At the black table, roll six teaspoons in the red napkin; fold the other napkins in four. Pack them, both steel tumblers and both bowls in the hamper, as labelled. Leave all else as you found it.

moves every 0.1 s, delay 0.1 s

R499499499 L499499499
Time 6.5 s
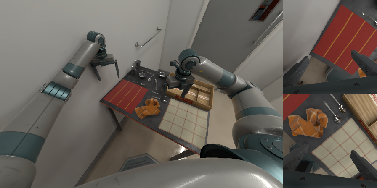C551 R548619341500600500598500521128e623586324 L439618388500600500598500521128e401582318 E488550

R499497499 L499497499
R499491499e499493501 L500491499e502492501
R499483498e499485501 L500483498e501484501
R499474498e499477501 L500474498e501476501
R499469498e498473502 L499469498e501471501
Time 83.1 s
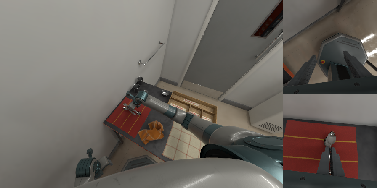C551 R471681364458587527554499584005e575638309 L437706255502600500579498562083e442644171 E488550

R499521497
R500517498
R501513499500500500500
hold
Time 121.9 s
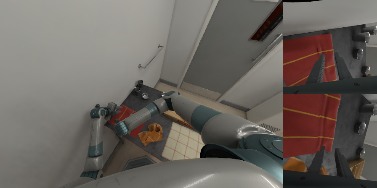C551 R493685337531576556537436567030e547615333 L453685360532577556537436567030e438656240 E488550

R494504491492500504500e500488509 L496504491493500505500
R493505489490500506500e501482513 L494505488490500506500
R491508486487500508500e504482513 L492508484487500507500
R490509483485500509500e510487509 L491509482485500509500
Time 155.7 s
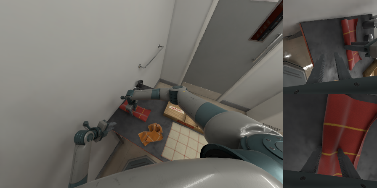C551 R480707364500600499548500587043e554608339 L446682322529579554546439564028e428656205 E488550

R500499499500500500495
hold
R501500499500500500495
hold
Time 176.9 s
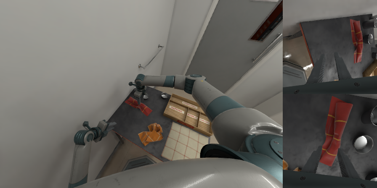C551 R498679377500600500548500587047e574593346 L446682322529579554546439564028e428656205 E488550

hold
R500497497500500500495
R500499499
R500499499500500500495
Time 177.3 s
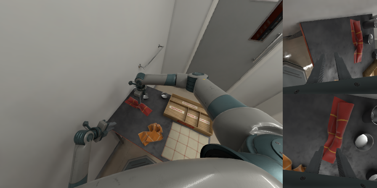C551 R498676375500600500548500587037e576590346 L446682322529579554546439564028e428656205 E488550

hold
B499500497
B496498489
B491496477
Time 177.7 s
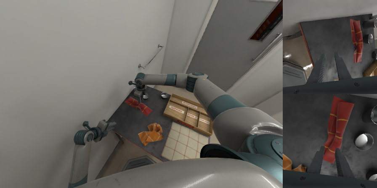C551 R498676375500600500548500587032e576590346 L446682322529579554546439564028e428656205 E488550

B486493464
R503498498500500500497 B481492451
B476490441
B473489432
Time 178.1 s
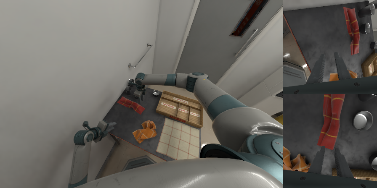C551 R498676375500600499548500587029e573590348 L446682321530579554546439564028e428656203 E488550

B471488426
B469488421
B468487419
B468487418
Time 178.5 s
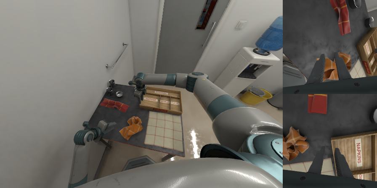C551 R498676375500600499548501587029e571590349 L446682322529579554546439564028e427656203 E488550

B468487420
B470488424
B472489430
B476490438
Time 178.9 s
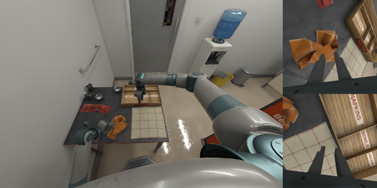C551 R498676375500600499548501588029e571590349 L445681322529579554546439564028e427656204 E488550

B480492448
B485494460
B489495472
B494497485
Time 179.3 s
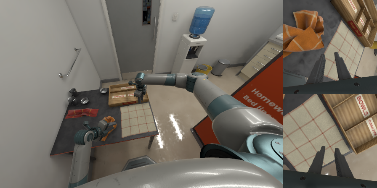C551 R498676376500600499548501587029e573590348 L445682322529579554546439564028e427656205 E488550

hold
hold
hold
R501500497500499500500 L500500500500502502500
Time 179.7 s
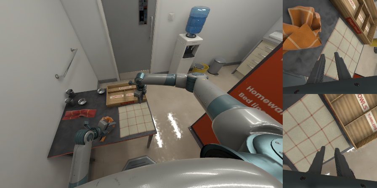C551 R498676375500600499548501587029e576590346 L446682322529579554546439564028e428656205 E488550

R503501495500497500500 L502500500500504504500
R504503494500495500500 L504500502500507506500
R504505494500494500500 L504501504499510507500
R504506493500493500500 L504502506499513509500
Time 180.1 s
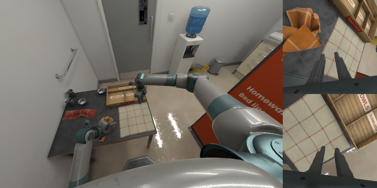C551 R499677374500600499545501589029e576590346 L446682323528580552552441562028e426656207 E488550

R505507492500492500500 L504503507499515511500
R506508490500490500500 L505504506499517513500
R507509489501489500500 L506503506499517513500
R507510487501488500500 L505503507499518514500
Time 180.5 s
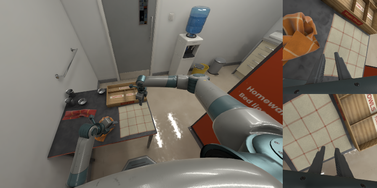C551 R500680372500600499536501593029e578591345 L448683325526584547569450552028e421656213 E488550

R507511487500487500500 L505503508498518514500
R507512486500486500500 L505503508498518514500
R508512487500486500500 L505502508498518514500
R508512486500487500500 L505503508499518513500
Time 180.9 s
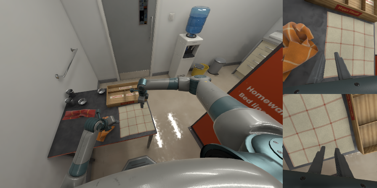C551 R503684368500600500521500598029e580593344 L449685328521589540585463537028e415655223 E488550

R508511486500487500500 L505503508499518513500
R507511487500487500500 L504503508499518513500
R506510488500488500500 L504502508498518514500
R506509489500489500500 L505502508498518514500
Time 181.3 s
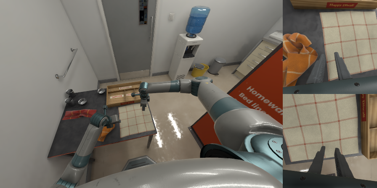C551 R505688363500600500506500600029e583594343 L451686331514593535596478518028e411653233 E488550

R506508489500490500500 L505502508498518513500
R506508490500491500500 L505503508499518512500
R505508491500491500500 L504502508498519510500
R504507492500492500500 L504503507498520508500
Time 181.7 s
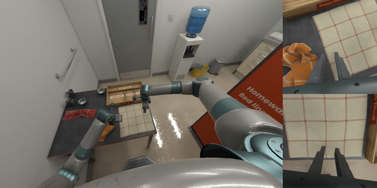C551 R507691360500600500494500600029e585595342 L453687334507595531600494497028e408651243 E488550

R504506492500493500500 L504503506497521506500
R504505493500494500500 L504504505496522505500
R503504493500494500500 L504503505496522504500
R502503495500495501500 L505504505496522504500
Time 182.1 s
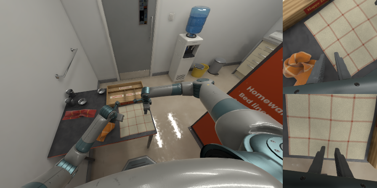C551 R509693358500600500486500599029e586596341 L454688337506596525596501473028e405648251 E488550

R502503495500496501500 L504504505496522504500
R502502496500497500500 L504504505496522504500
R502502497501497500500 L504503505496522503500
R501500498 L504503505496521503500
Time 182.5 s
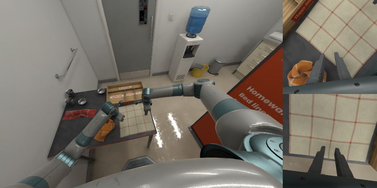C551 R509695356500600500481500598029e587596340 L455690339507598519586503449028e402645258 E488550

L504503505496521503500
R500499498500500500500 L503504505496522504500
L504504505496522504500
R500499499 L504503505496522504500
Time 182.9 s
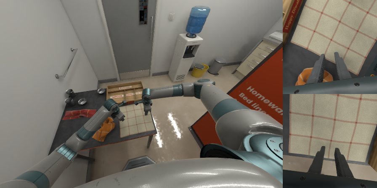C551 R509695356500600500480500598029e587597340 L457692341507599512570504429028e401641265 E488550

L503503505497521504500
L503503505497521504500
L503503505497520503500
L503503505497519503500
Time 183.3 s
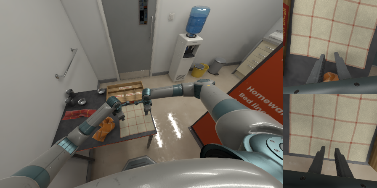C551 R509695356500600500480500598029e587597340 L458693342505600507550503414028e401637272 E488550

L503503504497517503500
L502502503497515503500
L502502502497513502500
L501500502498511502500
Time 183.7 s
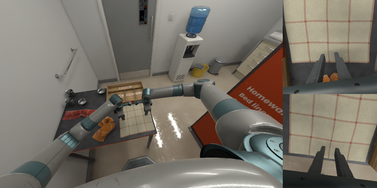C551 R509695356500600500480500598029e587597340 L459694344502600502532501405028e402634278 E488550

L501501501498509502500
L500500501499507501500
L500500501499505501500
hold
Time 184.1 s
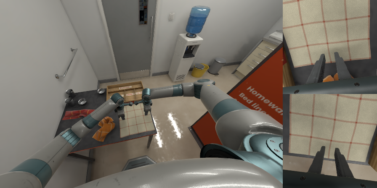C551 R509695356500600500480500598029e587597340 L459695345500600500522500402028e403632281 E488550

hold
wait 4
L501499498
hold
hold
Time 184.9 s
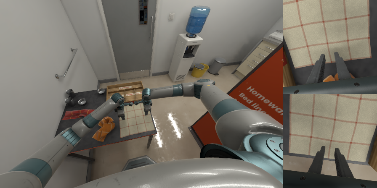C551 R509695356500600500480500598029e587597340 L459695345500600499521499402028e403632282 E488550

L500499499
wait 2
R500508499500500500503e495501501 L500507499501501500504
R500516499500500500505 L500516499501501500506
R500523499 L500524498500500500500
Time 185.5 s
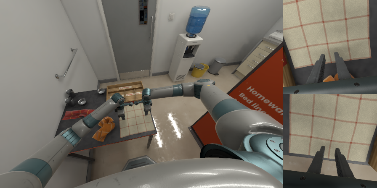C551 R509695356500600500480500598032e587597340 L459695345500600500521500402029e403632282 E488550

R500524498 L500524499
R500519498 L500519499
R500513498 L500513499
R500509500 L500509499
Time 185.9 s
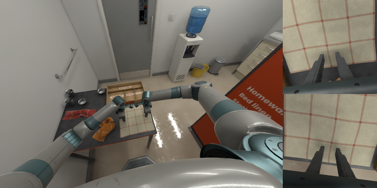C551 R509703356500600500480500598034e585600339 L460703345500600499521499402034e405634280 E488550

R500507499 L499507499
R500506499 L499506499
R499504499 L499505499
R499504499 L500504499
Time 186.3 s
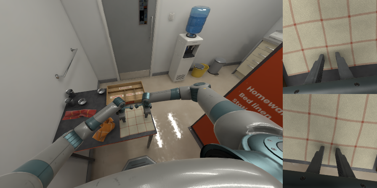C551 R509706356500600500480500598034e584602338 L459706345500600499520499402034e405635280 E488550

R499503499 L500503499
hold
R500501499
R500501499500500500490 L500502498500500500490
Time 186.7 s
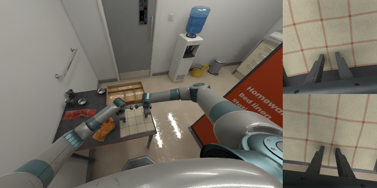C551 R509707356500600500480500598034e583602338 L459707345500600500521500402034e405635280 E488550

R500501499500500500490 L500502498500500500490
R500501499500500500490 L500502498500500500490
hold
R500501499500500500497
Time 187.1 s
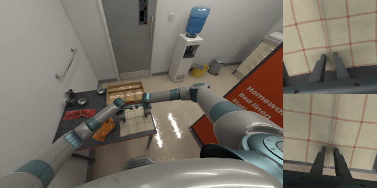C551 R509707356500600500480500598023e583602338 L460707345500600500520500402021e405635280 E488550

hold
R500501499500500500493 L499502499500500500492
hold
hold
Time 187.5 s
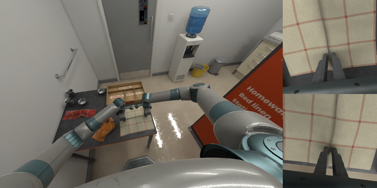C551 R509707356500600500480500598014e583602338 L460707345500600500520500402013e405635280 E488550

hold
R500501499500500500493 L499502499500500500493
R500501499500500500493 L499501499500500500493
R500501499500500500495 L499501498500500500495
hold
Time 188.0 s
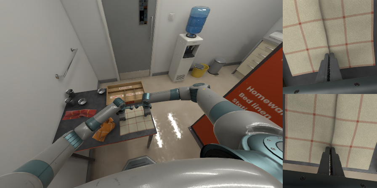C551 R509707357500600500480500598004e583602338 L459707345500600500520500402003e405635280 E488550

hold
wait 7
R500496499 L499497499
R500491499 L499492499
R500484500 L499484500
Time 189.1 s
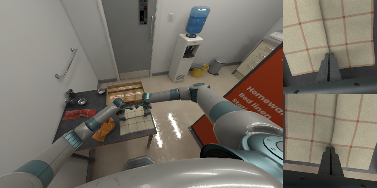C551 R509707356500600500480500598002e583602338 L459707345500600500520500402002e405635280 E488550

R500478500 L500478500
R500474500 L500474500
R500473500 L500473500
R500472500 L499472501
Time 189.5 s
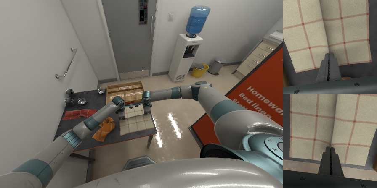C551 R509701356500600500480500598002e585599339 L459701345500600500520500402002e404634280 E488550

R500472501 L499472501
R499472501 L499472502
R499472503 L499472502
R499472504e500483508 L499472504
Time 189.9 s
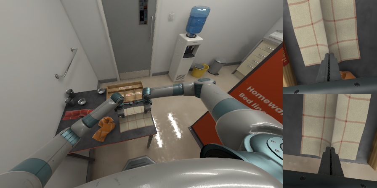C551 R509692357500600500480500598002e587595341 L459692346500600501520500402002e402631283 E488550

R499473505 L498472506
R499472507 L498473507
R498473507 L498473507e496483517
R498474509 L498474508e492478520
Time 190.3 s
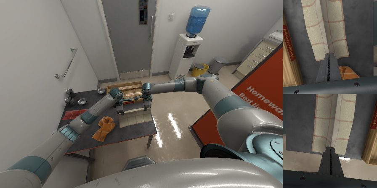C551 R509683359500600500480500598002e588589343 L459683348500600500520500402002e401628286 E488550

R497476510 L497476510e489473523
R497480514 L496480514499500500500e490472523
R496483517 L495483517e495476521
R496487520 L495487520
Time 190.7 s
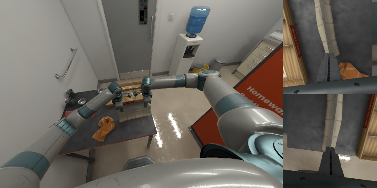C551 R508675363500600500480500598002e588585345 L458675351500600500520500402002e398621293 E488550

R496490521 L496489522
R496492520 L496492521
R496493519 L496492519
R496493516 L496494515
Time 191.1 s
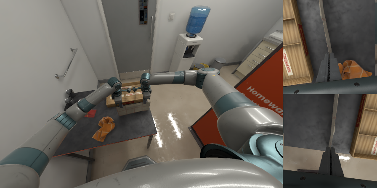C551 R507671369500600500480500598002e586582346 L457671359500600499520499402002e399615298 E488550

R496494513 L497494513
R497495510 L497496510
R498497508 L498496508
hold
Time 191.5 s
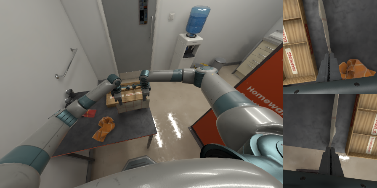C551 R505670375500600500480500598002e583581347 L456670364500600499520499402002e400613300 E488550

L500498501501500500500
L500499499
R500498499
hold
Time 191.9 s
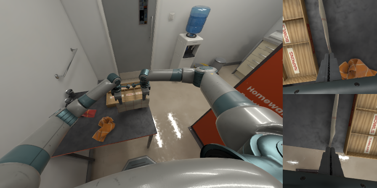C551 R505669376500600500480500598002e583581347 L455669365500600500520500402002e400612301 E488550

hold
hold
hold
R501499498
